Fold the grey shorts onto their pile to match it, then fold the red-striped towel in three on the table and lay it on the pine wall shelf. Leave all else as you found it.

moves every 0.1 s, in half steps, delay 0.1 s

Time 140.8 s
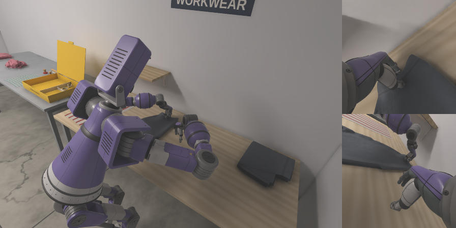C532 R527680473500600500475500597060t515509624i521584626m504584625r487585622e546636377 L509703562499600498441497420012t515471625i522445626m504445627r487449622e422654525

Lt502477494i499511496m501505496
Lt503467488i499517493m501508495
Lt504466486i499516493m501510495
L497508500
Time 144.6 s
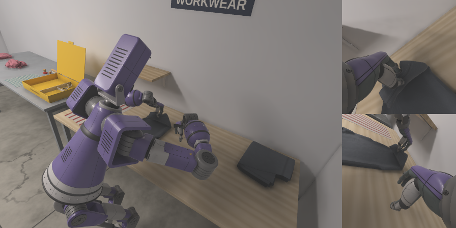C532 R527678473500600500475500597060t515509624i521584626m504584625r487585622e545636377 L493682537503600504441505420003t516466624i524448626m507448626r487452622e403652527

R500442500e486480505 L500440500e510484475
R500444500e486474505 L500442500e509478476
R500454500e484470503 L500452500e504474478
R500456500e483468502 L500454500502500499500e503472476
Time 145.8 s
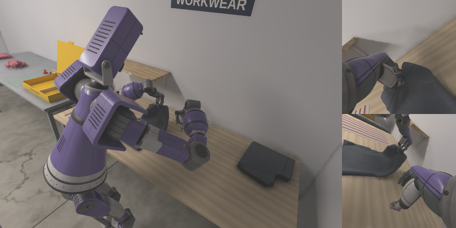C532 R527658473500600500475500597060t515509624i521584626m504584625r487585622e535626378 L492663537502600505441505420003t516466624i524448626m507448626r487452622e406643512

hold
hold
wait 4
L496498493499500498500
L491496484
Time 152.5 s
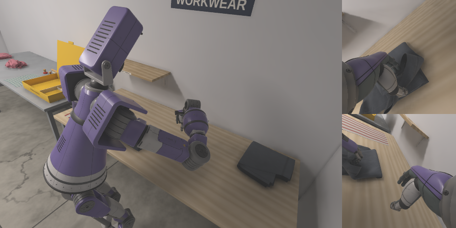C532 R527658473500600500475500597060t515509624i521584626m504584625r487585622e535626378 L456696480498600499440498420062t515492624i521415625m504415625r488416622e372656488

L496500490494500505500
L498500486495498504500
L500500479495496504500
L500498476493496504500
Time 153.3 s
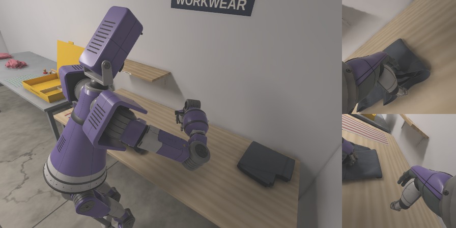C532 R527658473500600500475500597060t515509624i521584626m504584625r487585622e535626378 L456696472493599490443487419061t515491624i521416625m504416625r488415622e376659485

L500498476493496504500
L501498477494496505500
L501500477495496504500
L500500479495496504500
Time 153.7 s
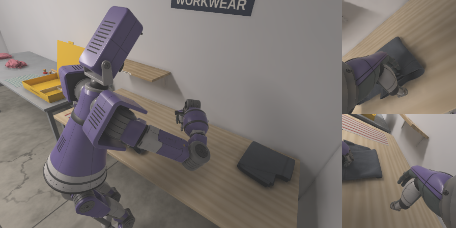C532 R527658473500600500475500597060t515509624i521584626m504584625r487585622e535626378 L456695467490598485447482417061t515491624i521416625m504416625r488415622e379662480

L499498477494496505500
L500498476493496504500
L500498479494496502500
hold
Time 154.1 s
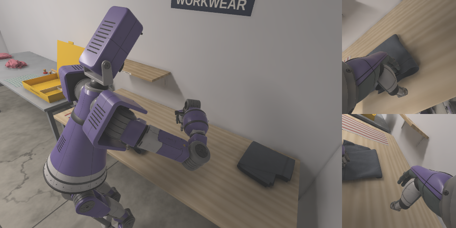C532 R527658473500600500475500597060t515509624i521584626m504584625r487585622e535626378 L455695462488597481449477417061t515491624i521416625m504416625r488415622e381664477

hold
hold
hold
R500502503t500503500i500498500m500497500r500497500 L505496506500504500500t500496500i500503500m500503500r500503500
R500502506500502500500t500505500i500496500m500495500r500495500 L512490516500508500500t500494500i500505500m500505500r500505500
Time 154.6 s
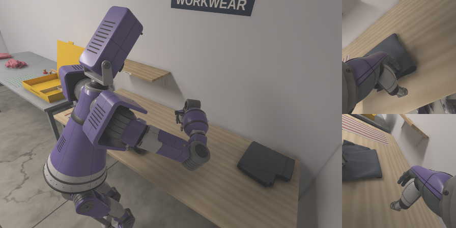C532 R527658473500600500475500597060t515509624i521584626m504584625r487585622e535626378 L455695461488597480450476417061t515491624i521416625m504416625r488415622e381665476

R499504508t500505500i500496500m500495500r500495500 L521482527500512500500i500505500m500505500
R499506508500504500500t500505500i500495500m500495500r500496500 L525478534500516500500t500499500i500501500m500501500r500505500
R498510510500506500500t500502500i500498500m500499500 L526482538500522500500t500493500i500504500m500502500r500506500
R494512511499506498500t501510499i500494499m500497499 L524488540500526500500t500499500i500502500m500502500r500502500
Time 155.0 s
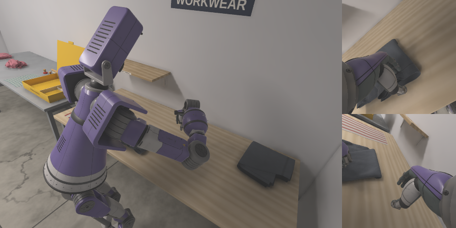C532 R527659475500600500477500597049t515515624i521579626m504578626r487579622e535627380 L460691467486597481442476422051t515486624i521420625m504420626r488421622e385664481

R492512512497508500500t500501500i500499500m500499500 L520492541500530497500t500496500i500503500r500504500e500476551
R492510512498508501500t500507499i500495499m500497499 L516494539502532496500t500489498i500507499m500505499r500501500e490470552
R494510511500508500500t499497500i500501500m500501500 L513494539503532495500t500501500i501500500m500501500r500498500
R494510511499508498500m500501500 L509496537502532493500t500503500i500498500
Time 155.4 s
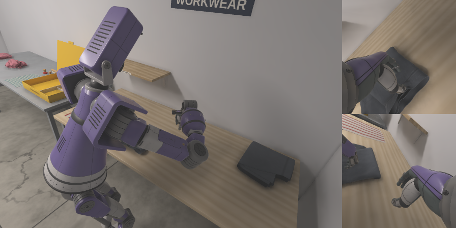C532 R525661477500600499483501598041t515520624i521575625m504576625r487578622e534628382 L464690475483598485426478437038t515478624i521426625m504424625r488425622e385659491

R491512511497508500500 L506498537500532494500
R491510511497508500500 L503498537502532496500
R492512509499508498500 L502496536503530495500
R492512509499506498500 L499498535503530495500
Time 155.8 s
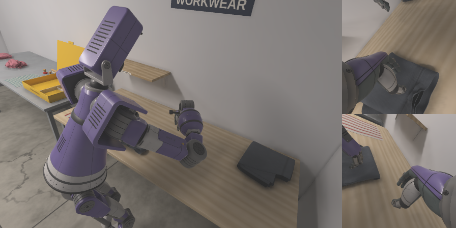C532 R524664479500600497489503599045t515517624i521577625m504577625r487578622e533629384 L465689483484598491412482456046t515483624i521423625m504423625r488422622e381652499

R491512511498506501500 L498498534502532496500
R489512512498508501500 L496498535502532496500
R489512512499508498500 L495500531500532494500
R488512511499508498500 L494500529500532494500
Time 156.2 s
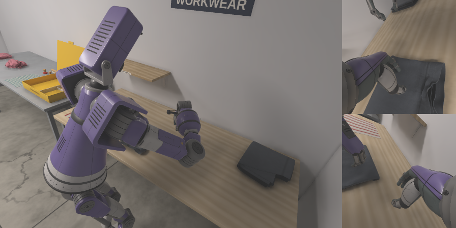C532 R522666482500600496494504600045t515517624i521577625m504577625r487578622e532631387 L465689491486599496404485477046t515483624i521423625m504423625r488422622e376644506

R488512511497508500500 L494498529502532496500
R488514511498508501500 L493500528502532496500
R486514512500508500500 L493500525502532496500
R486514512499508498500 L493500525499532496500
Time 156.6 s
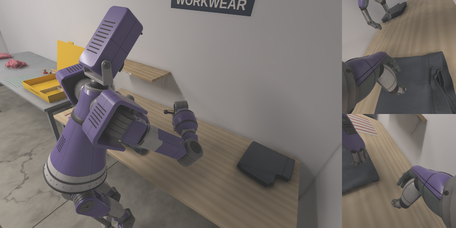C532 R519669484499600495500505600045t515517624i521577625m504577625r487578622e531633389 L463689497488599500401488500046t515483624i521423625m504423625r488422622e372636510

R486512512497508500500 L491500524499532496500
R485514513498508501500 L491502524499532496500
R483516515500508500500 L490502522497532497500
R482516513500508500500 L490502522497532497500
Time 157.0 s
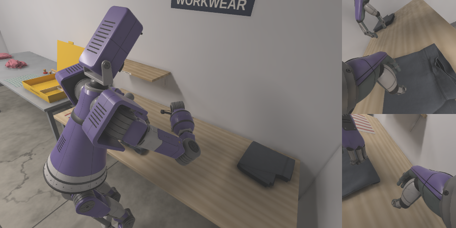C532 R516672486499600494506506600045t515517624i521577625m504577625r487578622e529635393 L462689502491600501403491523046t515483624i521423625m504423625r488422622e370630514

R481516514497508500500 L490502522497532497500
R482514513497508500500 L489502521497530497500
R488508511 L492500512499520498500
hold
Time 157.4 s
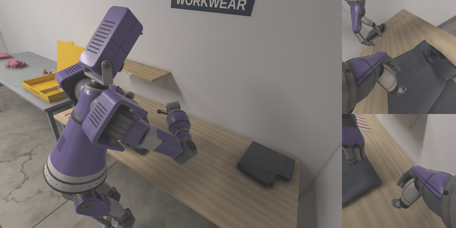C532 R512675489499600493511508599045t515517624i521577625m504577625r487578622e527637396 L460689506494600501410494544046t515483624i521423625m504423625r488422622e370626516

R500500500 L500500500
hold
R498502501 L498500501499502498500
R492506507500504500500 L494502508499514498500
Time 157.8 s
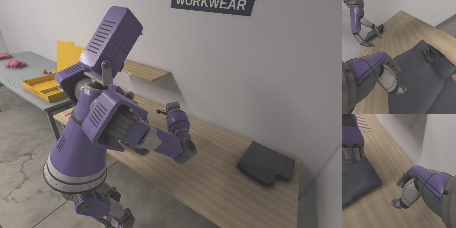C532 R512675489499600493511507599045t515517624i521577625m504577625r487578622e526637397 L459689506494600501411494546046t515483624i521423625m504423625r488422622e370626516

R484512512500508500500 L490502516499526498500
R479516516498508501500 L489502521497530497500
R478518517497508500500 L487502519497532497500
R476518515497508500500 L487502519497532497500
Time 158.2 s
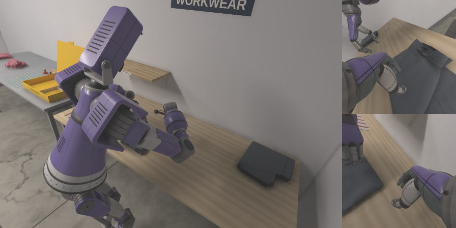C532 R509678492498600492516508598045t515517624i521577625m504577625r487578622e524639399 L457689509496600500420496560046t515483624i521423625m504423625r488422622e371626516

R476518515500508500500 L489502518499534496500
R479516516500508500500 L489504518497532497500
R479516516498508501500 L490504519497532497500
R479516516497508500500 L490504519497532497500
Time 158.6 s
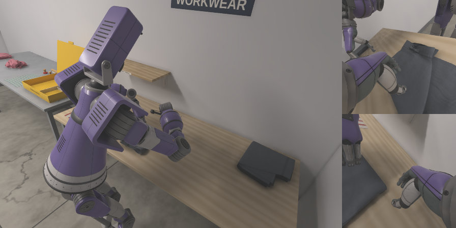C532 R504681495498600491522509597045t515517624i521577625m504577625r487578622e521642404 L455690513499600499437500578046t515483624i521423625m504423625r488422622e373627517

R478516514499508498500 L490504519497532497500
R479516513500508500500 L493504517497532497500
R481516512498510501500 L495504518497532497500
R482516513498510501500 L496504517497532497500
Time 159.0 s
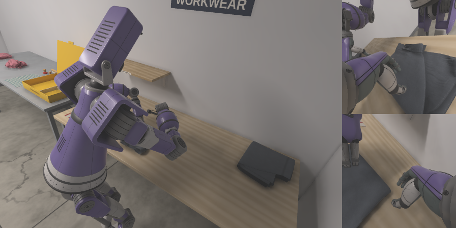C532 R500685498497599490528510596045t515517624i521577625m504577625r487578622e517644408 L453691517501600497457503590046t515483624i521423625m504423625r488422622e378629518

R482516513500508500500 L497504518497532500500
R481516514500508500500e486502518 L497506518496532501500
R482516513497508500500e486502518 L497506518496532501500
R482514513498508501500e483504517 L499508517496532501500
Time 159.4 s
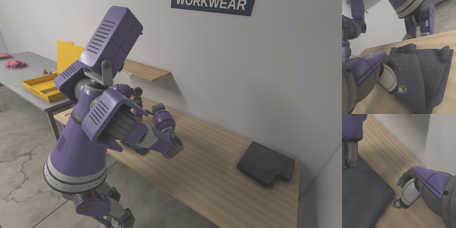C532 R496688501496599490534511593045t515517624i521577625m504577625r487578622e513645411 L453692521501600494480506598046t515483624i521423625m504423625r488422622e386631519

R482516510498508501500 L499508517496532501500
R481516512500510500500 L500508518497532500500
R482516510497510500500 L500508518497532500500
R482516510498508501500 L502508517496532501500
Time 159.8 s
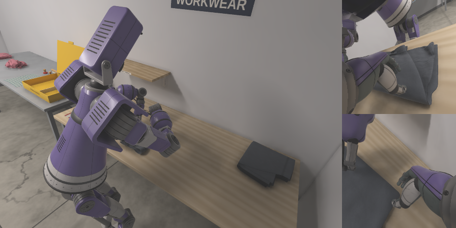C532 R492692503495599489540512591045t515517624i521577625m504577625r487578622e509646414 L452693524499600491503509600046t515483624i521423625m504423625r488422622e395633519

R485514510498508501500 L502508517496532501500
R487514509500508500500 L502510514497528500500
R488512508500506500500 L502508511497524500500e534490505
R490508506500506500500 L501506507497518500500e525486507
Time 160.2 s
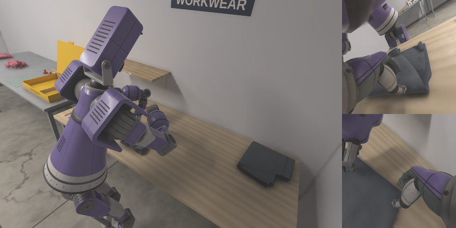C532 R489695505493599488545514588045t515517624i521577625m504577625r487578622e505647417 L453695528497599488524513596046t515483624i521423625m504423625r488422622e404633520

R493506504 L501502507498512501500
hold
L501500502500502500500
hold
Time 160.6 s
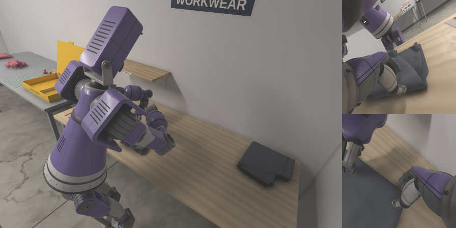C532 R488696506493599488547514587045t515517624i521577625m504577625r487578622e504648418 L453696529495599487531514594046t515483624i521423625m504423625r488422622e409631520

hold
R501500502 L500502500
R502504506 L500504503
R504508507 L501510507
R506514510499502498500 L504514510
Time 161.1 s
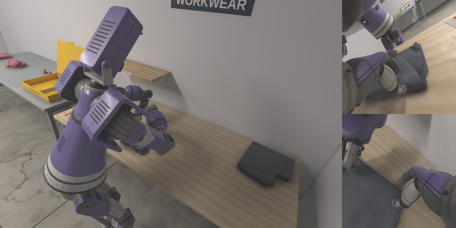C532 R488696507493599488547514587045t515517624i521577625m504577625r487578622e503648419 L453696529496599487532514594046t515483624i521423625m504423625r488422622e410631520

R506518510 L504518510
R505522509 L501520507
R503526503 L498524504
R500522503 L498522501
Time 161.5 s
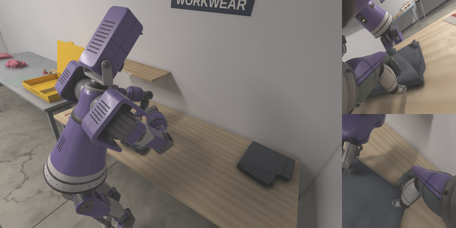C532 R489700508494599487548514587045t515517624i521577625m504577625r487578622e502648420 L453700531496599487532514594046t515483624i521423625m504423625r488422622e412632519

R500518500 L500518500
R500512500 L500512500
R500510500 L500508500m500499500
R500506500
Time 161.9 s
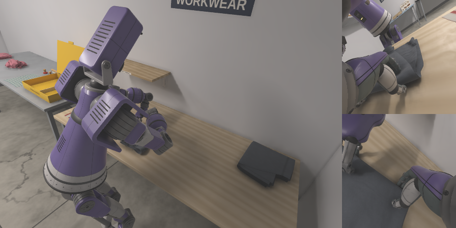C532 R489703509494599488548514587045t515517624i521577625m504577625r487578622e501649420 L453703531496599487532514594046t515483624i521423625m504423625r488422622e414633518

Rt501499500
Rt501499501 L500504500i500500501
Ri500501501 Lt499501501
hold
R499506498
hold
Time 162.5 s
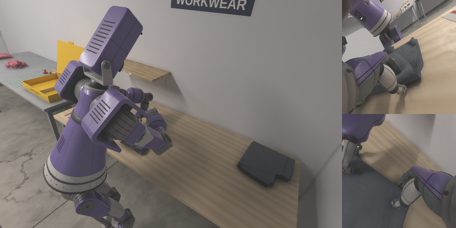C532 R489703509494599488548513587045t515517625i521576625m504577625r487578622e501649420 L453703531496599487532514594045t515483625i521423626m504423625r488422622e414633518

R499506498i501502500 L500504500
Lt499502500
R500504500 Li501500499
Ri501502500
L500502500
R499504498t501499499i500503500 Lt499502500m499499501
hold
Lt499502500
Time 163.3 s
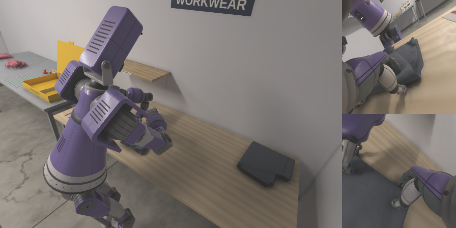C532 R489703509494599488548514587046t515517624i521577625m504577625r487578622e501649420 L453703531496599487532514594046t515483625i522423625m504423625r488422622e414633519

Ri500502501 Lt499502500i499501500
Rt500499500
Rt500499501 Lm500498500
Li500500501
Rt500504501i500495500m500495500r500495500 Lt500495500i500504501m501505500r500505500
R500506497t500505500i500494500 L500504497
R499506496t500505500i500494500r500495500 L499504496i500506500r500505500
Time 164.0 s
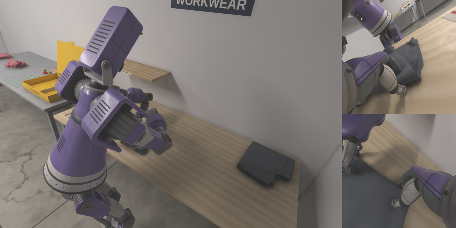C532 R489703509494599488548513587043t515517625i521576626m504575625r487576622e501649420 L453703531496599487532514594044t515483624i521424626m504424625r488424622e414633519

R498506494t500505499i500493499m500495500r500495500 L496502495t500495500i500507500m500506500r500506500
R498504494t500505500i500493500r500495500 L496502495i500507500r500506500
R498504494t500505500i500494500m500495500r500495500 L499504496t500496500i500508500m500505500r500506500
R498504494i500495500m500495500r500495500 L499506496t500495500i500508499m500506500r500506500
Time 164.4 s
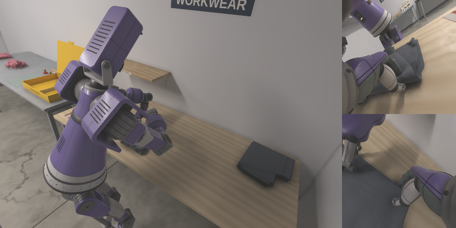C532 R488704508494599488548514587033t515521624i521568626m504569625r487570622e501649420 L453703530496599487532514594033t515478625i521430626m504429626r488431622e413633519

R498506494t500505500i500493500m500495500r500495500 L499504496t500495500i500509499m500506500r500506500
R499506493t500506500i500493500m500495500r500495500 L497504497t501494500i500509499m500506500r500506500
R499506493t500506500i500493500m500495500r500495500 L497506497t501494499i500508499m500506499r500506500
R499506493t500507500i500491499m500495500r500495500 L497504497t500494499i500508499m500506499r500506499
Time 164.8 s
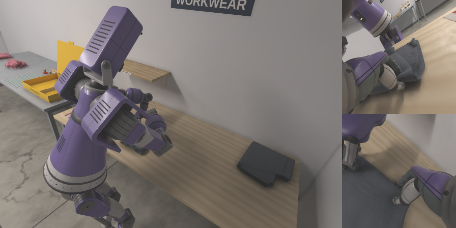C532 R488703507494599488547514587025t515524625i521563627m504564625r487564622e501650419 L453703529496599486532514594023t515473625i521437626m504434626r488438622e412634519

R499506493t500503500m500495500r500494500 L497504497t500494500i500503499m500506500r500506499
R499508493t500502499i500495498m500494499r500494500 L497506497m500505500r500506499
R499508493m500494499r500494500 L497506497t501495500m500505500r500505500
R496506493m500494500r500494499 L497504497t501492500m500501500r500505500
